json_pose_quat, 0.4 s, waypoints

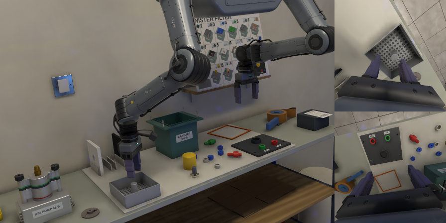R 195 -230 238, 0 0 -100, 0 100 0, 94. L 133 397 98, -1 -1 -100, -67 75 0, 50. Base. Camera -977 865 651, 84 -48 -27, -52 -85 -9
{"right": {"position": [0.195, -0.230, 0.238], "rotation": [0.001, 0.000, -1.000, 0.001], "gripper": 0.094}, "left": {"position": [0.133, 0.397, 0.098], "rotation": [0.004, 0.356, -0.934, 0.004], "gripper": 0.050}, "base": [0.000, 0.000, 0.000]}

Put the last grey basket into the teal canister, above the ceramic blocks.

{"right": {"rotation": [0.000, 0.000, -1.000, 0.000]}, "left": {"position": [0.125, 0.408, 0.086], "rotation": [0.002, 0.378, -0.926, 0.000]}}
